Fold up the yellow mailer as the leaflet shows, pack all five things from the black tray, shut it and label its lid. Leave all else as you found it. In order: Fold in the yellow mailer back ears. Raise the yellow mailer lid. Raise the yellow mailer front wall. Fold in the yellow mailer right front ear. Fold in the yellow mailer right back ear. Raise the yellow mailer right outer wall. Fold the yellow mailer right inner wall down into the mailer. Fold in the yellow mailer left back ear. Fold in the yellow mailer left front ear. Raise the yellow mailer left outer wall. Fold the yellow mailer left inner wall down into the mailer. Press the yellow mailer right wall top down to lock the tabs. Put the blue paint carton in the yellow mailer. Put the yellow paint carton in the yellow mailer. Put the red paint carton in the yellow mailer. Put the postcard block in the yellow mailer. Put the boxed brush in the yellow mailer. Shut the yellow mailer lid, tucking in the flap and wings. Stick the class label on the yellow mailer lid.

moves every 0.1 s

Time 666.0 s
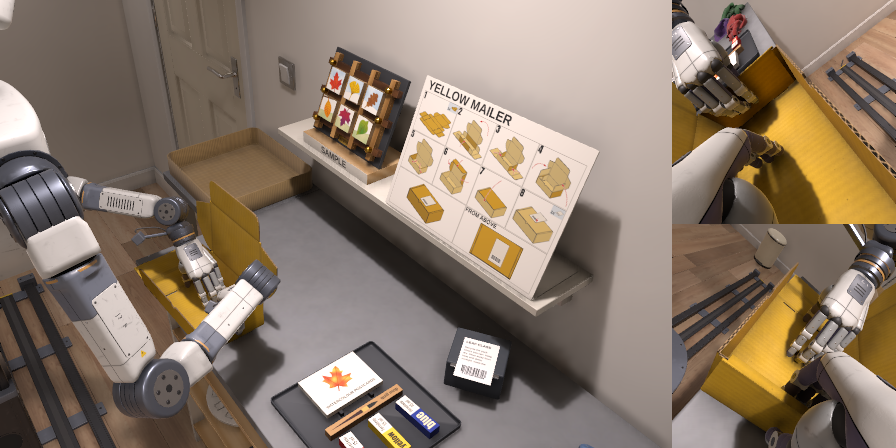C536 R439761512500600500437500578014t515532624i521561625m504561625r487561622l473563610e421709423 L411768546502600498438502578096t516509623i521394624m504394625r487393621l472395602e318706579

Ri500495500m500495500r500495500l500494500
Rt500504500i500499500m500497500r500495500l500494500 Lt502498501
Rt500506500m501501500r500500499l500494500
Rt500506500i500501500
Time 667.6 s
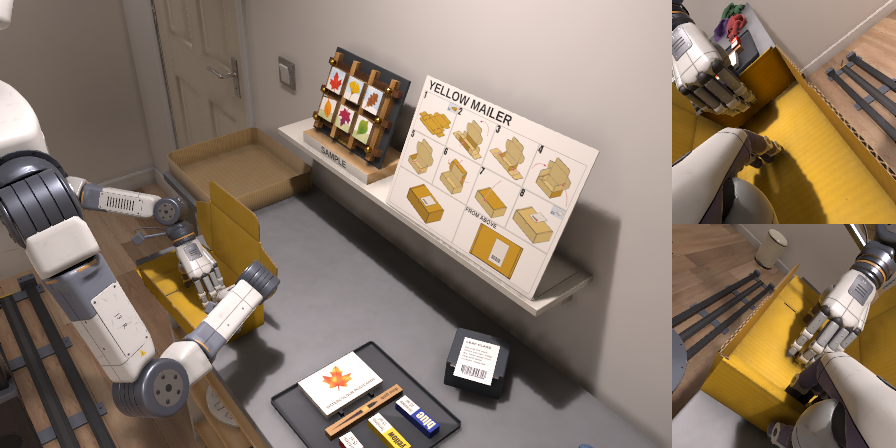C536 R439762512501600501437500577004t515537624i520556625m505556625r488557621l472555610e421709423 L410768546502600499438502578096t516509622i521394624m503393625r487393621l472395602e318706579

R502516500
hold
hold
R501511499 Lm501505502
hold
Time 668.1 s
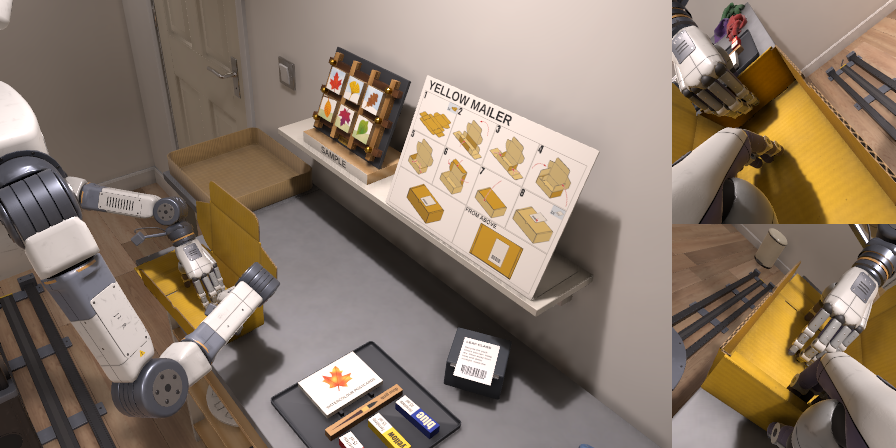C536 R439763512501600501437500577003t515537624i519555625m505556625r488557621l472555610e421710424 L410768546502600499437502578096t516509622i521394624m504393625r487393621l472395602e319706579

hold
Lm501505502
hold
Lt503498501
R501512499
R501514499
R501516499 Lm501505501
R501517499
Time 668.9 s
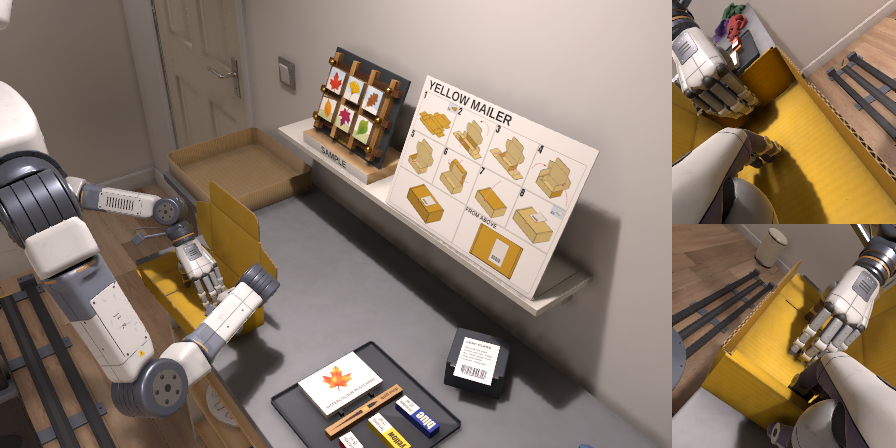C536 R439764512501600501437500577003t515537624i519555625m505556625r488557621l472555610e421710424 L411768546502600499437503578096t516509623i521394624m504393626r487393621l472395602e318706579

R501515499
R501514499
hold
hold
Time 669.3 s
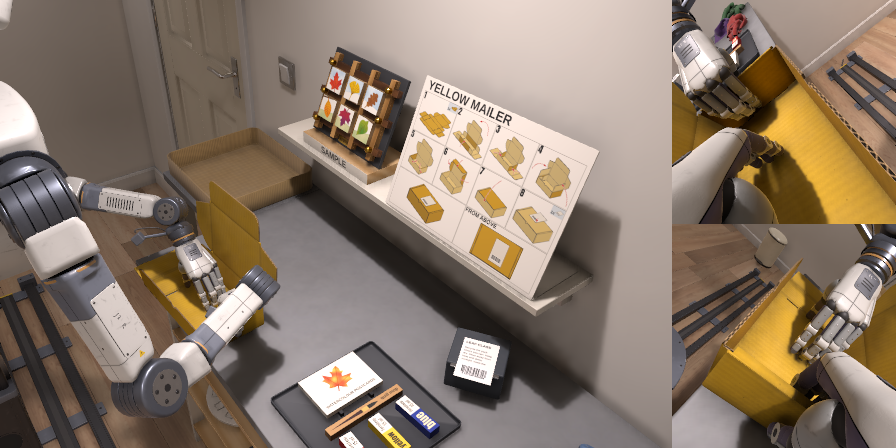C536 R439765513501600501437500577003t515537624i519555625m505556625r488557621l472555610e421710424 L411768546502600499437502578096t516509623i521394624m504393625r487393621l472395602e319706579

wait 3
Lm502505501
Rt502523491i501488496m500493498
R501511499t502520492i501490496m500494498r500499500
Rt502517494i500491497m500495498
R501510498t501516495i500492497m500495498 Lm501505502
R500509498t501515495i500493497l500498499
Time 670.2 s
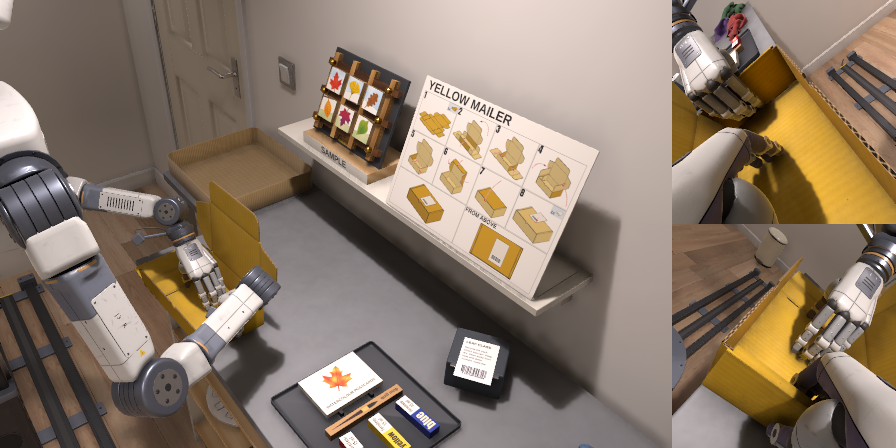C536 R439765513501600501437500578004t515536624i521556625m505556625r488557621l473555610e421710424 L411768546502600499437502578096t516509623i521394624m504393625r487393621l472395602e319706579

Rt501514496i500493498m500496499
Ri499494498
Rt501513496l500499500
hold
hold
Ri500494498
hold
hold
Lm500505502
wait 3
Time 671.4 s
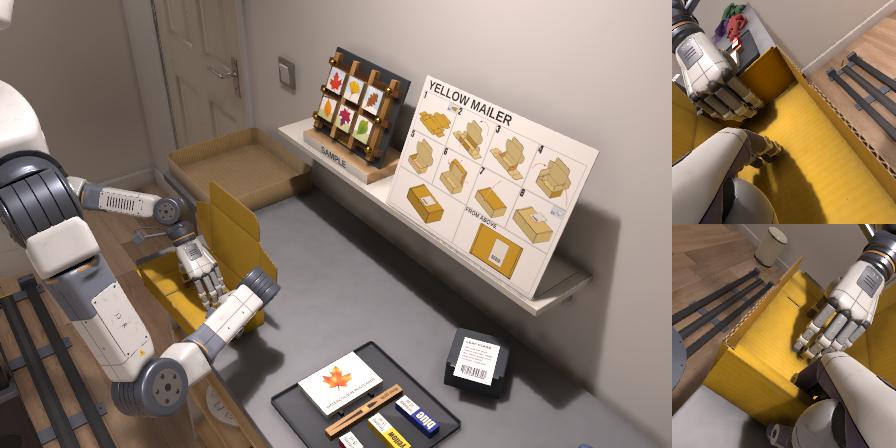C536 R439766513501600501437500578005t515536624i521556625m504556625r488557621l472556610e420710424 L411768546502600498437502578096t516509623i521394624m504394625r487393621l472395602e318706579

hold
hold
hold
Lm500506501
hold
hold
hold
Lm500505501
hold
Rt502512496l501498499
hold
hold
Rl500499500 Lm500505502
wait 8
R501502498t502510497i500495498m500496498r499500500
R501498498t501504499i500498499m500499499r499500500l500499500
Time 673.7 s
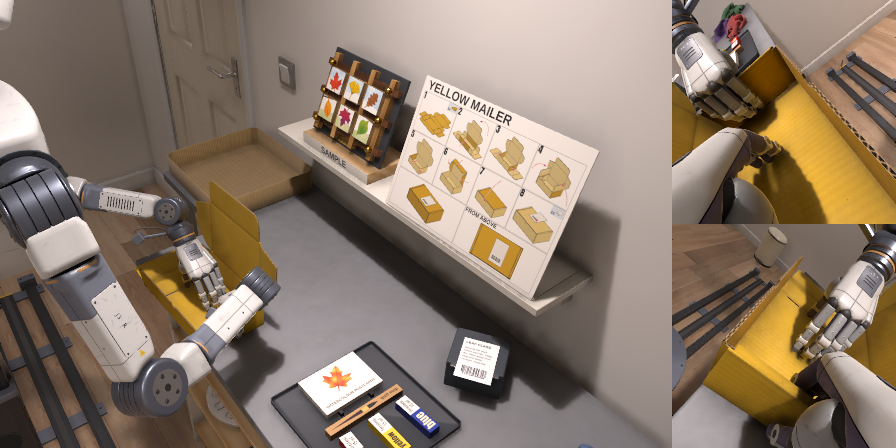C536 R439766513501600501437500578005t515536624i521556625m504556625r488557622l473556610e420710424 L411768546502600498438502578096t516509623i521394624m504394625r487393621l472395602e319706579

R501498499499500501500t500499500i500501500m500501500r500501500l500501500
Rt500497500i500502500m500502500r501503500l500502500
Rt500495500i500504500m500504500r500504500l500506500
Rt500488500i500512500m500509500r500509500l500516499
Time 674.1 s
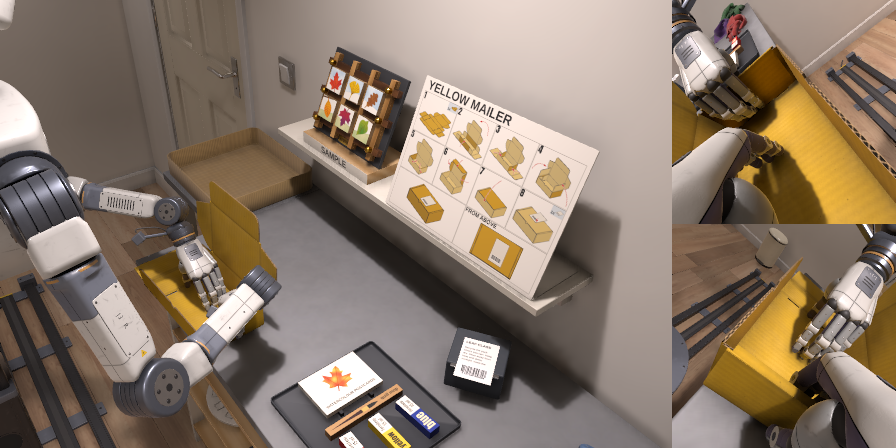C536 R439765512500600500437500578011t515534624i521560626m504560626r488560622l473559610e421710424 L411768546502600498438502578096t517509623i521394624m504394625r487393621l472395602e318706579

R500500500t500491500i499513499m500512499r500509500l500510499
Rt500494500i500507500m500508500r500507500l501507499
Rm500503500l500503500
hold
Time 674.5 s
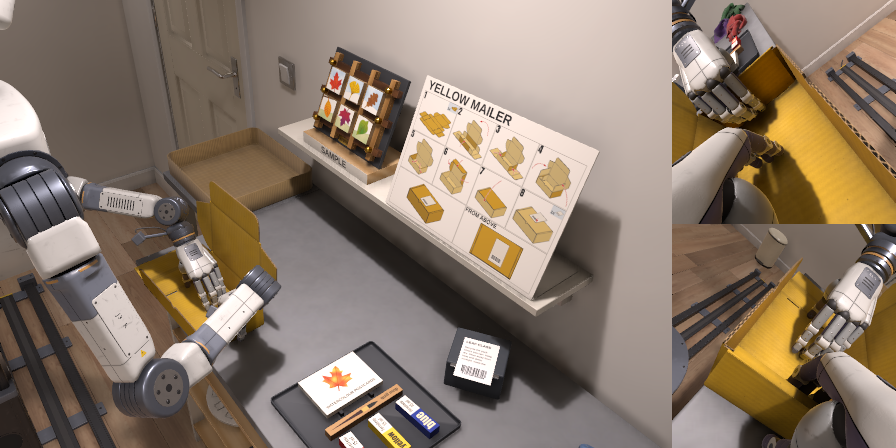C536 R439765512500600500437500578030t515525624i521570625m504570625r487569622l473572609e421710424 L411768546502600498438502578096t517509623i521394624m504394625r487393621l472395602e318706579

Ri500499500r500501500
R500501501
Lm499505502
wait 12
Rt500505500i500495500m500495500r500495500l500495500 L497503502
L497497502
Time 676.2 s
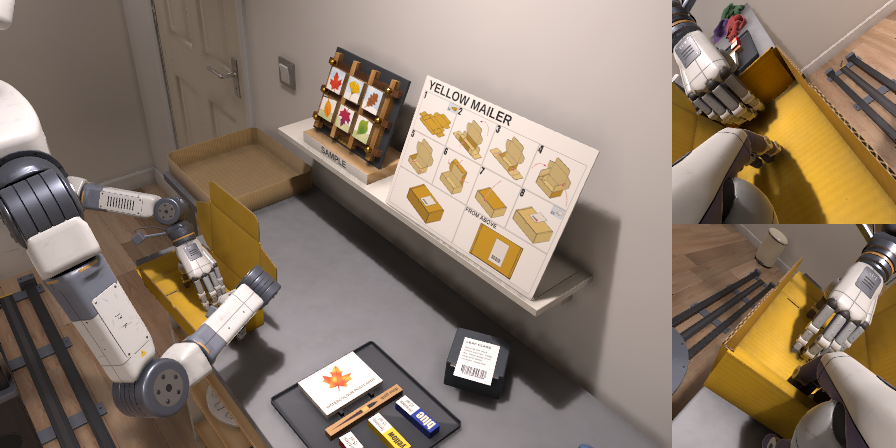C536 R439765512500600500437500578025t515527624i521567626m504567626r487568622l473570609e421710424 L410768546501600498438502578096t518508623i521394624m503393626r487393621l472395602e318706579

Rt500505500i500495500m500494500r500495500l500495500 L498492502
Rt500504500i500495500m500494500r500494500l500495500 L499484501t498502501
Rt500504500i500495500m500495500r500495500l500495500 L500466500t497503500m501498499
Rt500504500i500494500m500494500r500494500l500495500 L499450501t497504499m501496498
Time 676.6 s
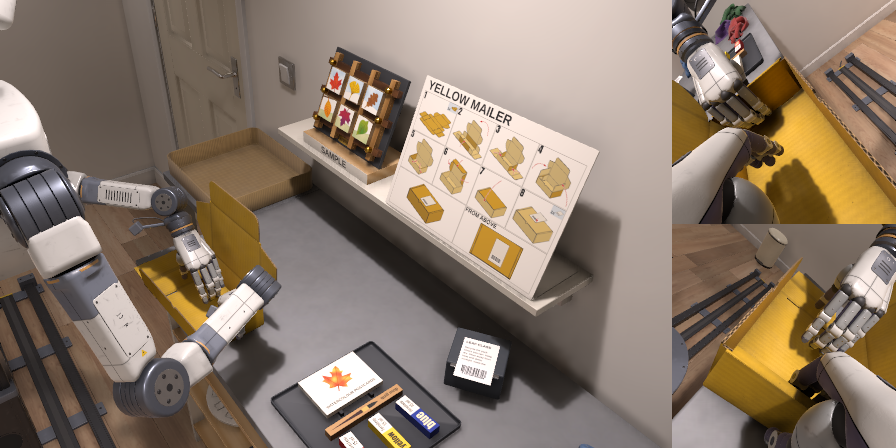C536 R439765512500600500437500578014t515532624i521561626m504560626r487561622l473563609e421710424 L410758546500600499437501578096t516510624i521394624m504397626r487393621l472395602e318705581

Rt500504500i500494500m500494500r500494500l500495500 L496446506
Rt500504500i500494500m500494500r500494500l500494500 L490454513
Rt500505500i500494500m500499500r500494500l500494500 L480467525m500499500
Rt500501499i500495499m500498499r500493500l500493500 L471480536
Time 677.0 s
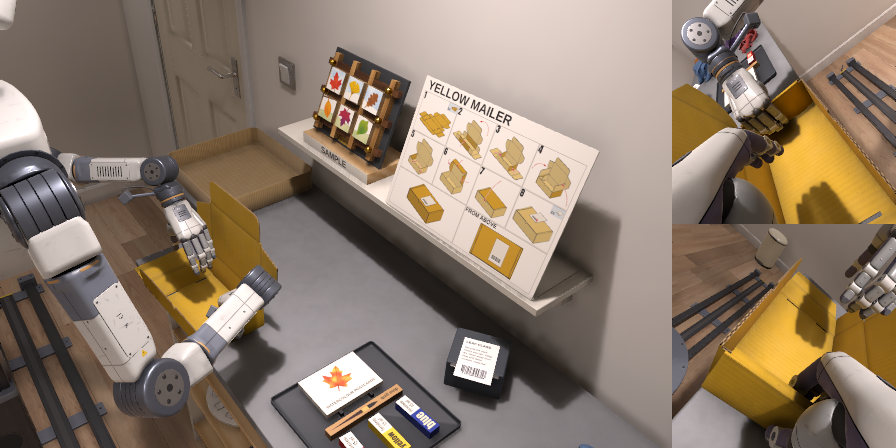C536 R439765512500600500437500578007t515534625i521555626m504556626r487555623l473556610e421710424 L405742553500600500437500578096t515512623i521394624m504394625r487393621l472395602e314699589

Rt501511496i499494497m500496498r500497499l500494500 L465489544
Rt502522491i499490495m500493497r501495498 L463493547
Rt503531487i499488494m500493496r501495498 L465495549
Ri499487494r501496498l500498499 L468496551
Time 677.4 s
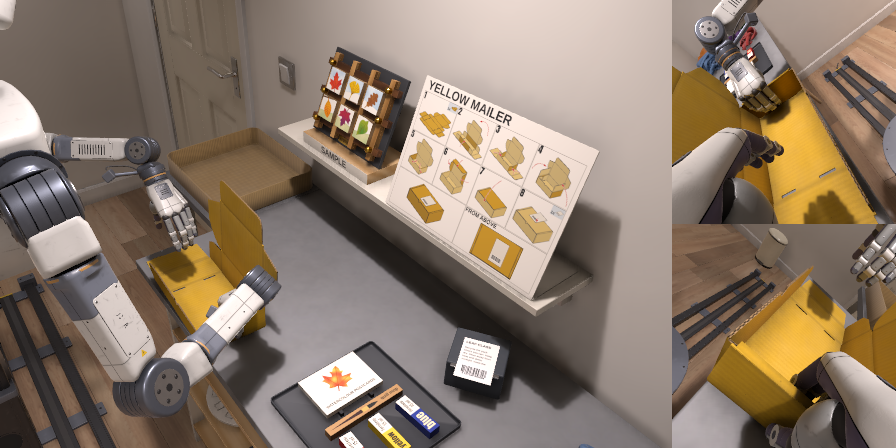C536 R439765512500600500437500578004t516536624i521555625m504554625r487552622l473552610e421710424 L391738572500600499437501578096t515512623i521394624m504394625r487393621l472395602e299688596

Rt502528488i499485494m501493497 L473498554
Rt502527488r501496498 L480499556
Rr500497499 L492501557500499500500
Rt501527488i498484493l501500500 L504502557500498500500
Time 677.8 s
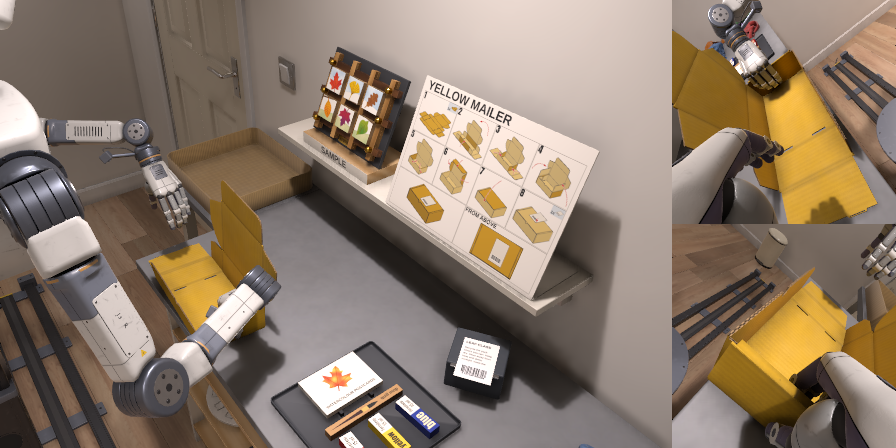C536 R439765512500600500437500578003t517536624i522555626m505554625r487552622l472551609e421710424 L384738594500600499437501577096t515512623i521394624m504394625r487393621l472395602e293680600

L516503556501498501500
L523503551501497501500
L518502533
hold
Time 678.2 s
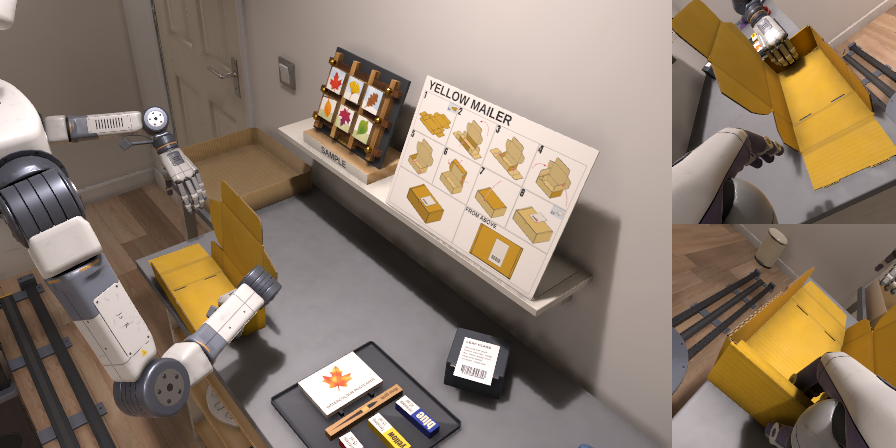C536 R439765512500600500437500578003t517536624i523555626m505554625r487552622l473551609e421710424 L391739611500600499434500575096t515512623i521394624m504394625r487393621l472395602e303682602

Rt500527488r501496498
hold
hold
hold
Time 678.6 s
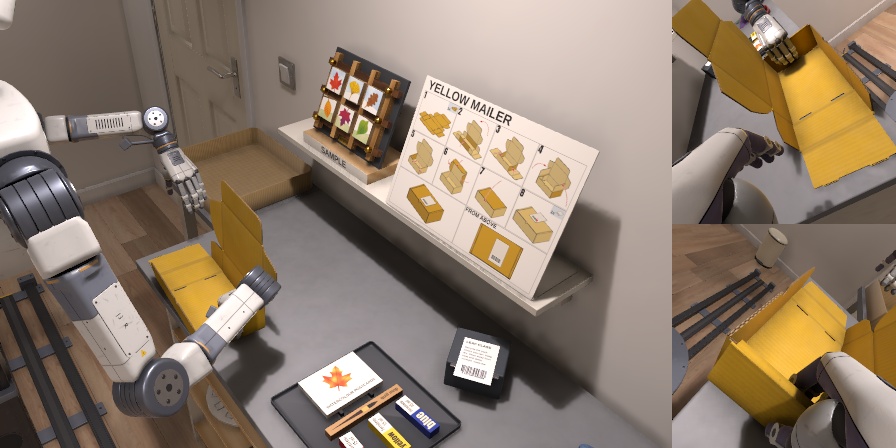C536 R439765512500600500437500578003t517536624i523555626m505554625r487552622l473551609e421710424 L391739611500600500434500576096t515512623i521394624m504394625r487393621l472395602e304682603

hold
L500501500
L500501500
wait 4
Lt500499501
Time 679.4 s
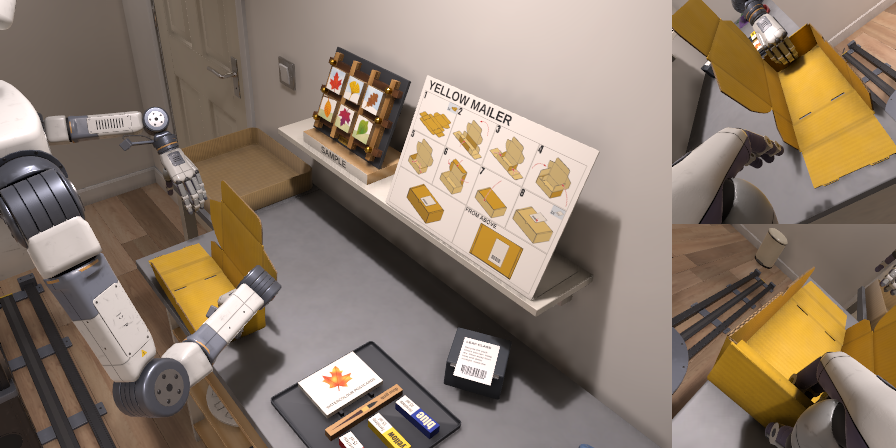C536 R439765512500600500437500578003t517536624i523555626m505554625r487552622l473551609e421710424 L391739611499600500434500576096t515512623i521394624m504394625r487393621l472395602e304682603

Lt516489503i501493497m500497500
Lt548461497i502482491m500484497r499493498l499498499
Lt559432479i504469480m500471491r498484494l496497498
Lt538414459i504472478m500463482r496471484l492489492
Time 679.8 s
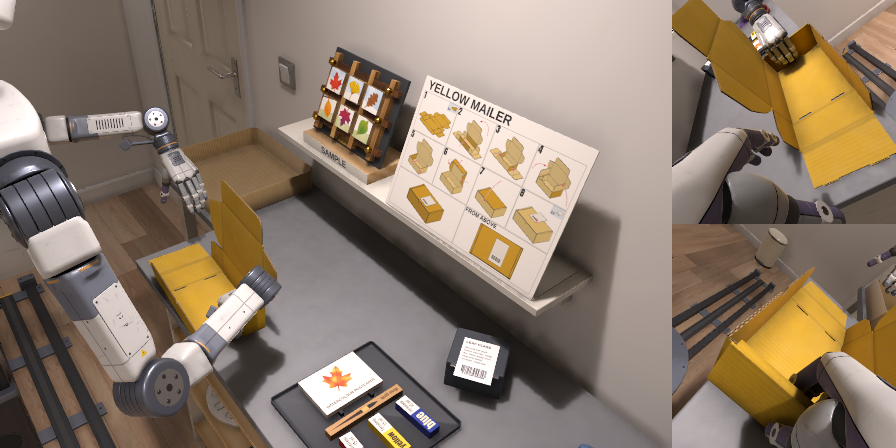C536 R439765512500600500437500578003t517536624i523555626m505554625r487552622l473551609e421710424 L391739611499600500434500575085t562477620i523376615m504377622r486385619l471394601e304682603

Lt496420454i503483485m500471481r496474482l490484485
Lt478449469i502493493m500486489r497481484
Lt483478487i501496495m500493493r499490490l496493492
Lt491492495
